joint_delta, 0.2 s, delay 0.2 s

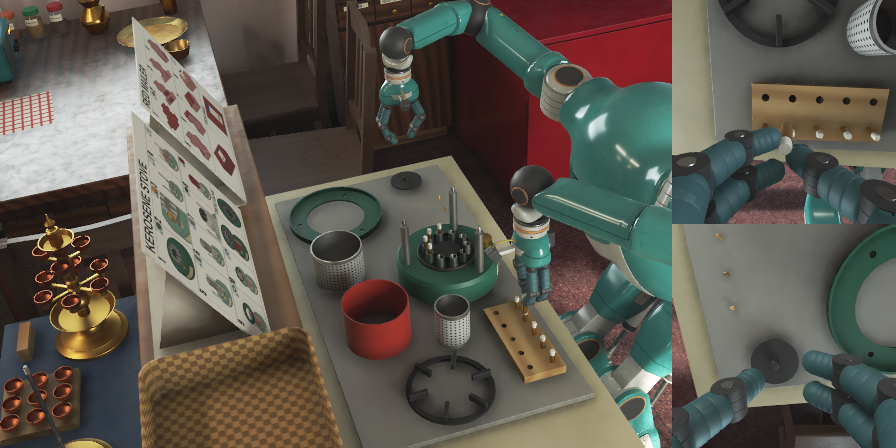R joints 115 104 -69 112 109 -98 41, 437 -376 201, 0 -1 -100, 100 -7 1, 25, tips 0 -22 146, 12 20 147, -12 20 147. L joints 147 90 -99 126 -65 87 -28, 400 234 193, -1 0 -100, -2 -100 0, 1, tips 0 10 145, 12 -10 147, -12 -6 146. Torso joints 356. Base. Camera 929 1283 1245, -15 -79 -60, -96 26 -11

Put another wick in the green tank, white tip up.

R500500500500500500499501t500500500i500500500m500500500 L547308527425568477671499t500496499i500505499m500500500 B500500500
